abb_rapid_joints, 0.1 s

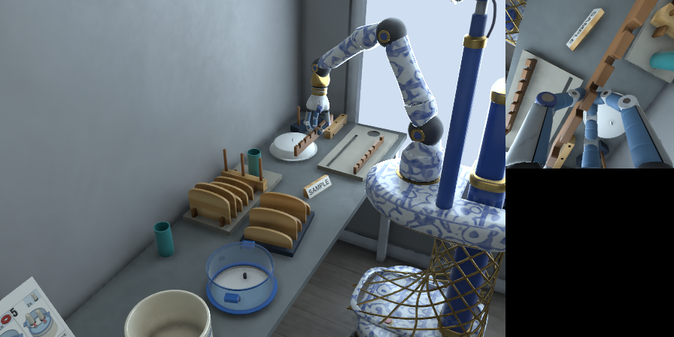R joints 14 23 1 107 12 54 -17, 481 -51 187, -1 18 -98, 100 -5 -2, 5, tips 0 -15 145, 5 7 142, -5 7 142. Torso joints 514. Base. Camera -245 1550 1133, 46 -71 -54, -86 -51 -5
MoveAbsJ [13.6,22.5,1.2,106.9,11.9,54.2,-17.0], vmax, fine, tool0;
g_MoveTo 5.3;
Set_thumb [0.0,-14.7,145.0];
Set_index [4.9,7.1,141.8];
Set_middle [-5.1,7.0,142.3];
Set_torso [513.9];
Set_base [0.0,0.0,0.0];

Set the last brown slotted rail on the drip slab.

MoveAbsJ [13.6,22.4,1.2,107.1,11.9,54.2,-16.9], vmax, fine, tool0;
g_MoveTo 28.5;
Set_thumb [0.0,16.1,123.6];
Set_index [-22.1,-12.4,115.1];
Set_middle [22.5,-13.4,114.5];
Set_base [0.1,-29.4,0.0];
